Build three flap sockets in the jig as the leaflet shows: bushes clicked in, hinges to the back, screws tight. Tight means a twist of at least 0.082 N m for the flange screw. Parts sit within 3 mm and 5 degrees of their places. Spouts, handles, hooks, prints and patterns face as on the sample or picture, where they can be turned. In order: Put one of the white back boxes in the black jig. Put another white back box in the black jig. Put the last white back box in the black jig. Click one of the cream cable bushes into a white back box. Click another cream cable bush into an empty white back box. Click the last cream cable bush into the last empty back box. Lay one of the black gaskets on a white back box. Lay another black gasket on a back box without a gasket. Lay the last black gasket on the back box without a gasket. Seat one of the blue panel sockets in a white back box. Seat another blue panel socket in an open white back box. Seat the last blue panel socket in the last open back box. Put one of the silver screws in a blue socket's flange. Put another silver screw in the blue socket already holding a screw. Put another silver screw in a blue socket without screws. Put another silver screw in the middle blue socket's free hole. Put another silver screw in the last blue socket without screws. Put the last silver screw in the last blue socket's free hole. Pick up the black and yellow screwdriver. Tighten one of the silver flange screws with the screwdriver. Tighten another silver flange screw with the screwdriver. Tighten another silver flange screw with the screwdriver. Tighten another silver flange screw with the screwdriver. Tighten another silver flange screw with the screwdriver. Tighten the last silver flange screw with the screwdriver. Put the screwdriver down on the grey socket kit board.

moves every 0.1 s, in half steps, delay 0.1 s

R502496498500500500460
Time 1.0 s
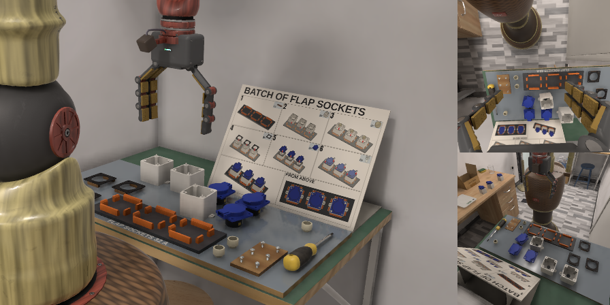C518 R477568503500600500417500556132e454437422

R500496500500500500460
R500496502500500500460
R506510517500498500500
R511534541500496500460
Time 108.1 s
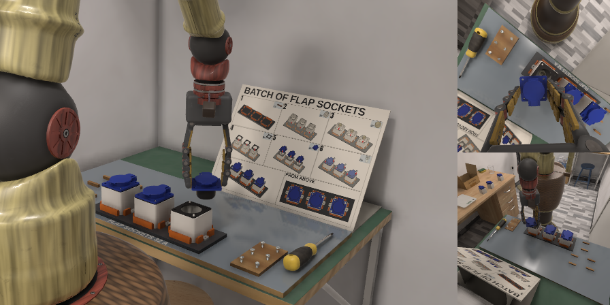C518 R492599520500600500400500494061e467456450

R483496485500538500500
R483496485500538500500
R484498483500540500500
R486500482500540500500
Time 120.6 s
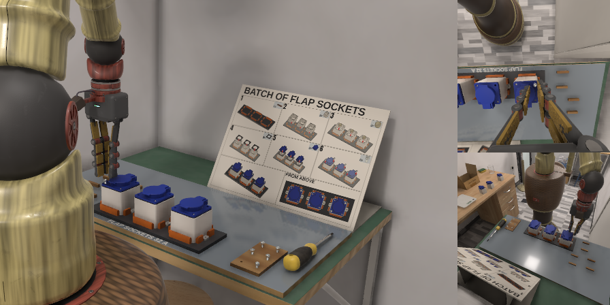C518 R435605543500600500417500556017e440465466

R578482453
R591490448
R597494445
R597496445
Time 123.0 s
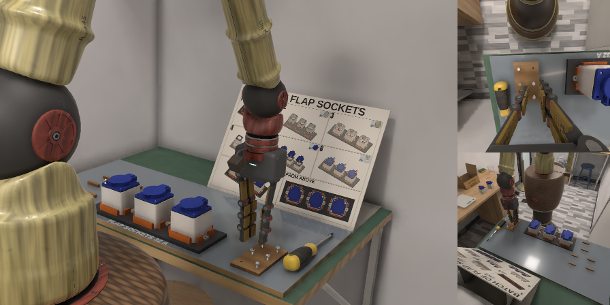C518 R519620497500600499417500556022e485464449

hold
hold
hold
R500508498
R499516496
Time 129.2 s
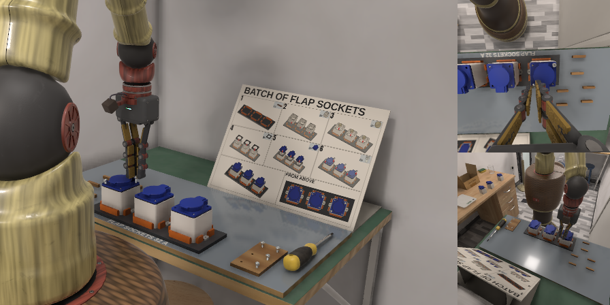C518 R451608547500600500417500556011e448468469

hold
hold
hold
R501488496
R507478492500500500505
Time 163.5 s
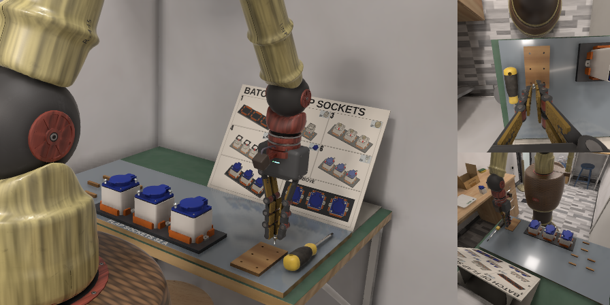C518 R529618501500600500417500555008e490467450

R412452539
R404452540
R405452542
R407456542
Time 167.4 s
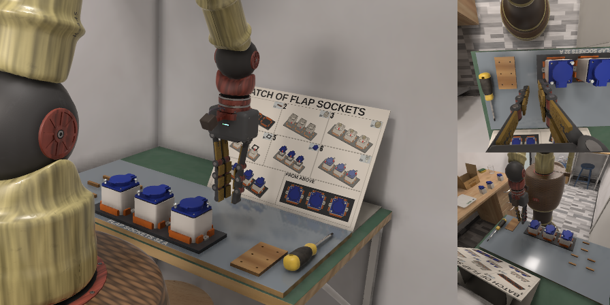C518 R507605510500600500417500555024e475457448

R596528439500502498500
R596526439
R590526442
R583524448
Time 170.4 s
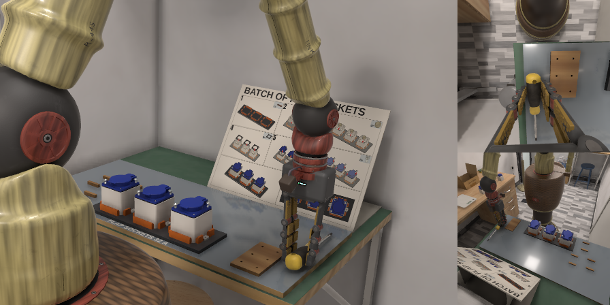C518 R541624489498600497415500552032e499471446

R525452493479470508500
R522454496477470507500
R517454503477470507500
R512456508477470507500
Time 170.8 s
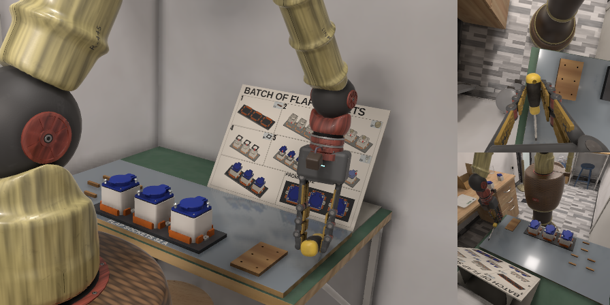C518 R547616488494598483406500534032e501471448

R509458512478470504500
R505460513478470503500
R499462516478470503500
R497464523478470501500
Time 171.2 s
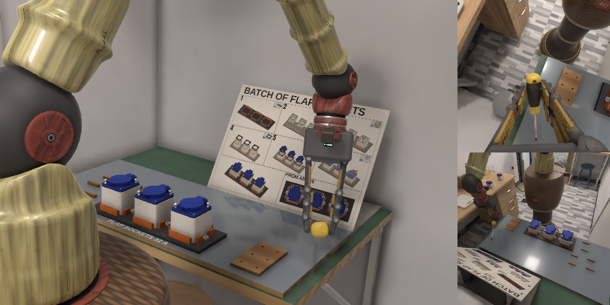C518 R549608490495594466401500514032e500473454

R493468526475470499500
R490468531477470499500
R486470531477468499500
R482472532477470497500
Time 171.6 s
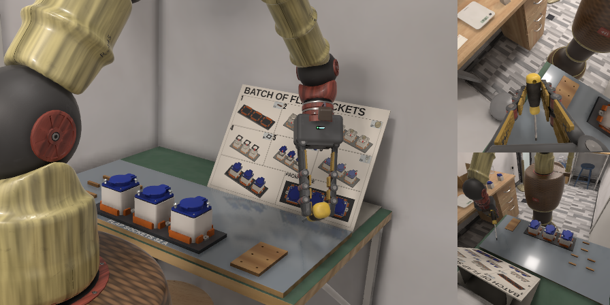C518 R548602495504587451400500493032e496477462

R481474535478470494500
R477478537478470494500
R476478540478470492500
R474484540478470492500
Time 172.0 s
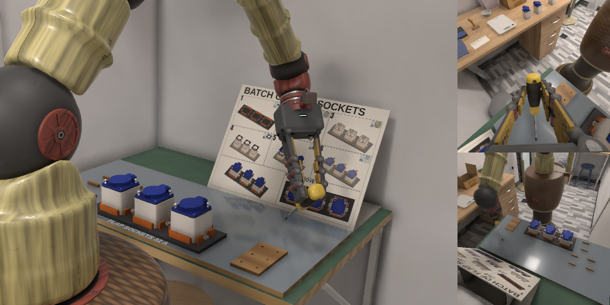C518 R544597503518578440404500471032e490481470

R472484541480470490500
R469486539480470490500
R469488539481470488500
R469490539481468488500
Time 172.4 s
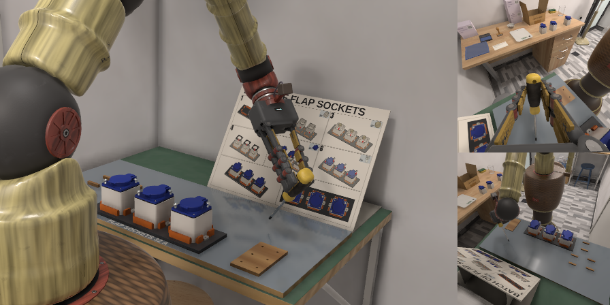C518 R538594512536566434412500452032e481486478

R467492540483468487500
R467494538483470487500
R467494536485470485500
R468498533484470483500
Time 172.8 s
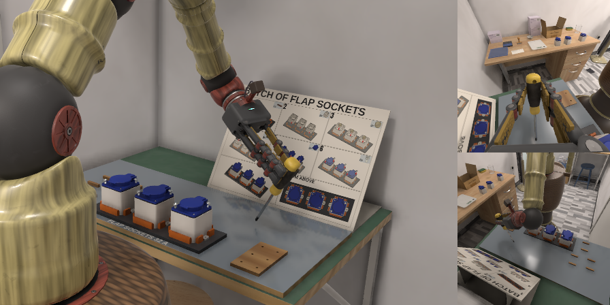C518 R532593521556554437425500434032e471491484

R470500531484470483500
R473500528486472482500
R480500521489476486500
R482506514494482491500
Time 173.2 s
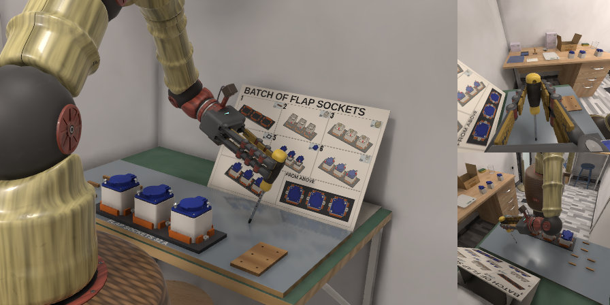C518 R526592528574538445440501420032e461496488

R478506513498490498500
R467506517501496506500
R456506524508500519500
R452508524517500531500
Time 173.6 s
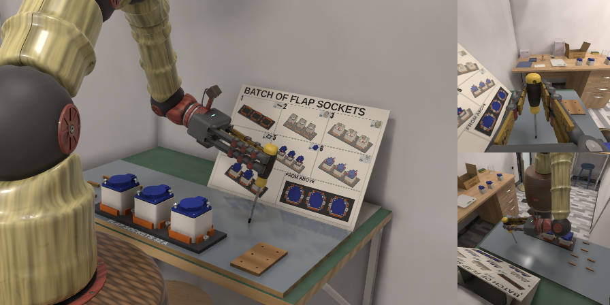C518 R521591532581532450447501415033e456498490

R454510524522500538500
R459512519523500540500
R471510510522502538508
R484510503522502538507
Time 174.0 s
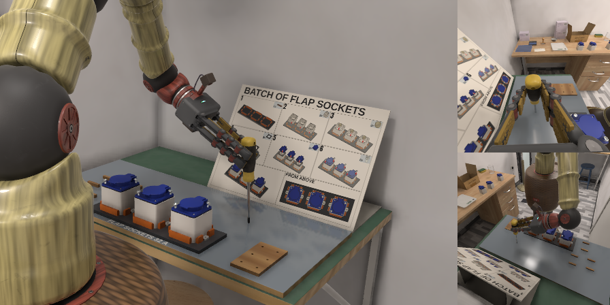C518 R512591538572553456448501415031e454489486

R497508495520502539500
R502506491520502539500
R506504491522502538500
R506502491522500538500
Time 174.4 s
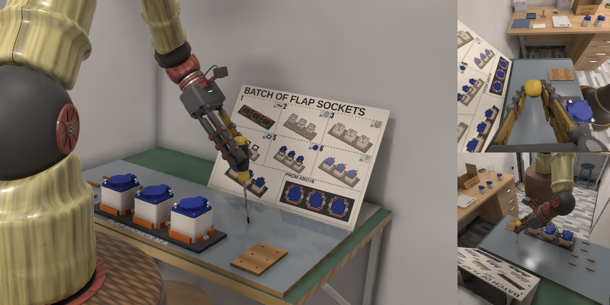C518 R510592539556575466448500415031e458478479

R504502491522500538500
R504502491522500538500
R504502491522502536500
R504504491522502536500
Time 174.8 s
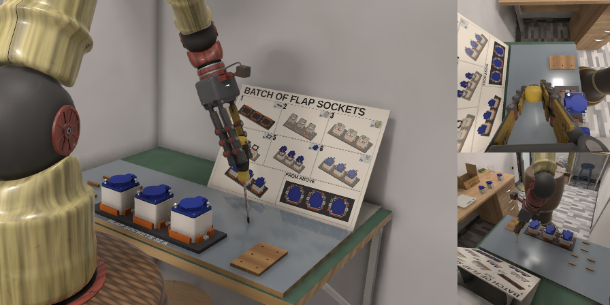C518 R510591539535591479448500415031e465468470

R505504493519502531500
R505504495516500525490
R503504495509500514500
hold
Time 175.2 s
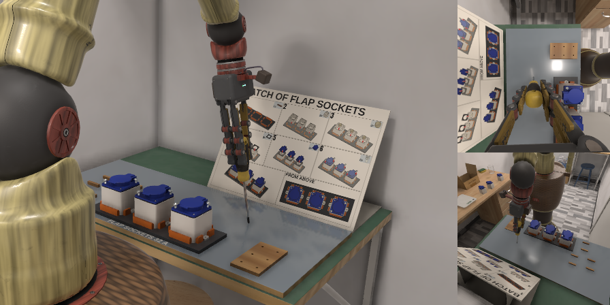C518 R511591538516598490447500415031e471463463

hold
hold
hold
hold
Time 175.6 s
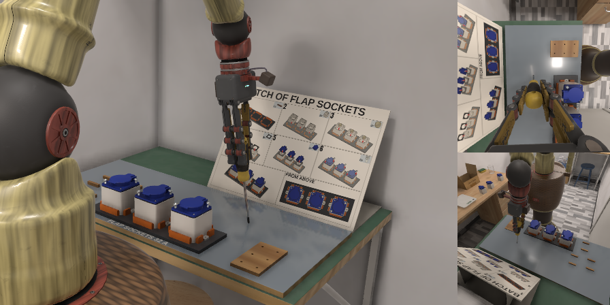C518 R511592538514599492447500415031e472463463

hold
R501488496502498502500
R499470496502494502500
R493448497503486504500
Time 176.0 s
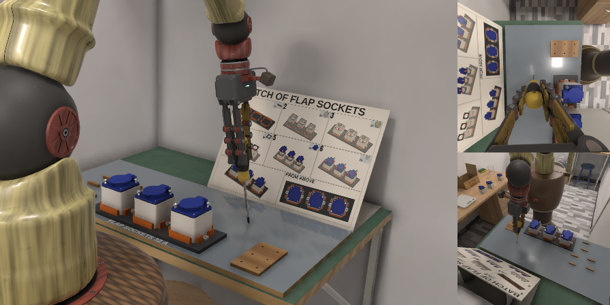C518 R511591538513599492448500415030e472463462

R483436497501478504500
R465436499501472504500
R449444498501470504500
R431456502501468504500
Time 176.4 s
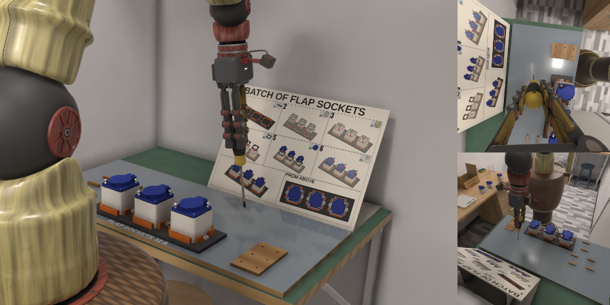C518 R508581538512599495460500408030e469457457

R419464503501466504500
R409472503501462504500
R406474501501460506500
R404474502499460506500
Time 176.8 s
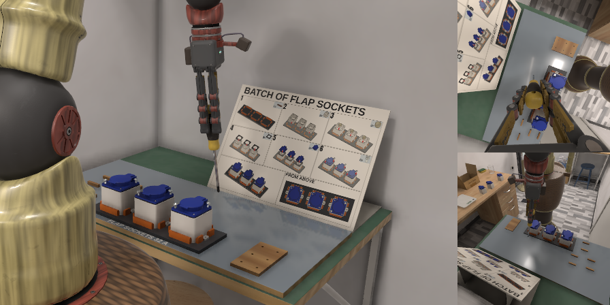C518 R492574539511599498484500401030e461451452

R404476502499462506500
R402476502499462506500
R402476502499460506500
R402476502499460506500
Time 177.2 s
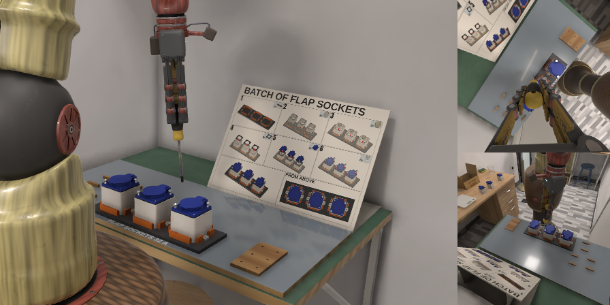C518 R472570540508600500512500401030e453448449

R404476502499460506500
R402476502499460506500
R402476502497462507500
R409480503497464507500
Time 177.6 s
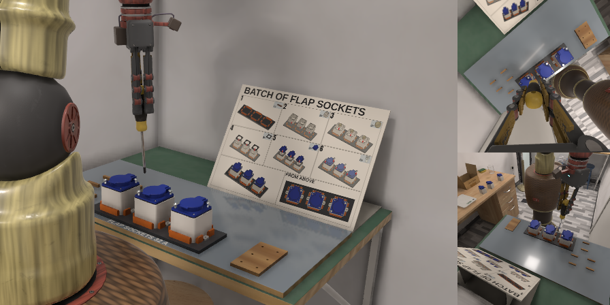C518 R452565541504600501539500408030e446446447

R417486503497466505500
R441496500499474504500
R465502497500484502500
R487502497500492502500
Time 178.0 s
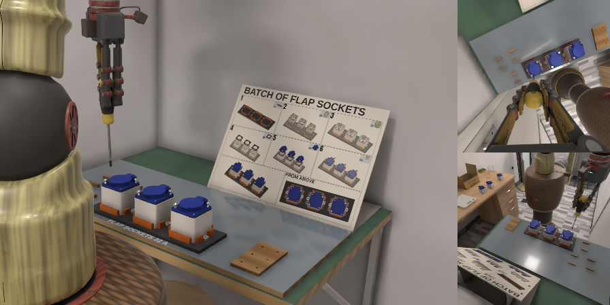C518 R435563542501600500559499420030e441446448

R497496496
R502494498500500502500
hold
R499496496
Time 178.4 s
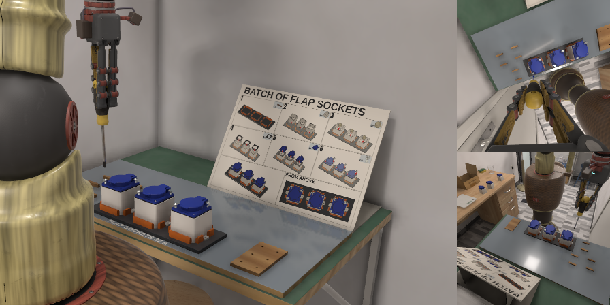C518 R433564542500600500562500422030e440447448

R499500496500494500500
R499504496500484500500
R502510498500474500500
R502512498500466500500
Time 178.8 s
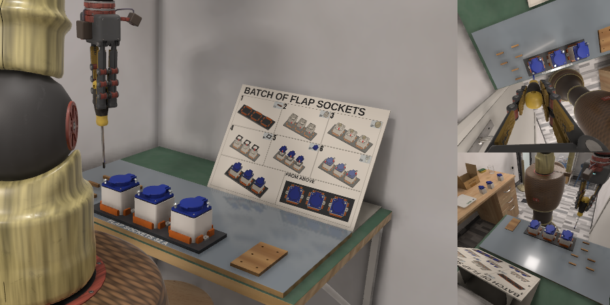C518 R433565542500600500566500425030e440447449

R502514498502462500500
R502514498502462500500
R501514496500464500500
R501512496500464500500
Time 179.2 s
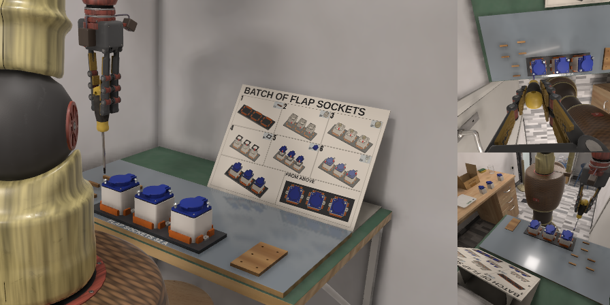C518 R433568542500600500583500444030e440448450

R502512498500472500500
R502512498500484500500
R499510496500518500500
R499504496502564500500
